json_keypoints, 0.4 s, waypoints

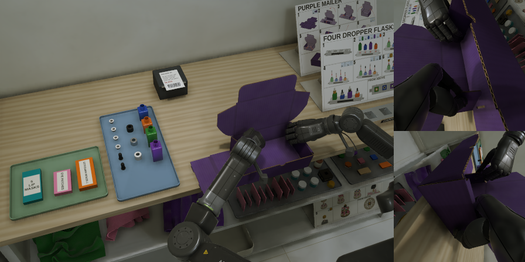R 645 -115 828, 58 7 -81, -2 100 7, 5, tips 14 39 122, 21 59 123, 5 59 124, -13 60 121, -27 62 110. L 641 87 853, 56 15 -81, -33 94 -5, 0, tips 16 -37 124, 17 -49 125, 6 -45 63, -10 -43 56, -22 -42 50. Base. Camera -89 526 1838, 64 -23 -73, -32 -95 2
{"right": {"points": [575.4, -123.4, 925.9, 645.2, -127.4, 827.6, 644.7, -102.8, 829.3], "thumb": [13.6, 39.2, 122.4], "index": [20.9, 59.0, 123.2], "middle": [4.5, 58.9, 124.1], "ring": [-12.8, 60.2, 121.2], "little": [-27.3, 61.6, 109.5]}, "left": {"points": [573.6, 68.9, 950.2, 637.5, 96.9, 852.1, 644.0, 78.0, 853.0], "thumb": [15.9, -36.6, 124.3], "index": [17.0, -48.8, 124.8], "middle": [6.4, -45.2, 62.9], "ring": [-10.1, -42.9, 55.8], "little": [-22.2, -41.6, 50.5]}, "base": [0.0, 0.0, 0.000]}

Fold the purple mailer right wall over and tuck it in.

{"right": {"points": [566.6, -116.3, 892.9, 645.1, -125.2, 802.1, 644.9, -105.2, 802.2], "thumb": [17.3, 48.3, 119.4], "index": [21.0, 59.7, 123.8], "middle": [4.5, 55.8, 123.1], "ring": [-12.5, 58.8, 120.9], "little": [-27.2, 60.4, 108.5]}, "left": {"points": [573.9, 68.7, 948.9, 637.3, 96.2, 850.4, 643.8, 77.3, 851.3], "thumb": [17.8, -50.8, 119.5], "index": [21.0, -30.7, 116.3], "middle": [6.4, -45.2, 62.8], "ring": [-10.3, -42.7, 55.7], "little": [-21.8, -41.6, 50.4]}, "base": [0.0, 0.1, 0.000]}
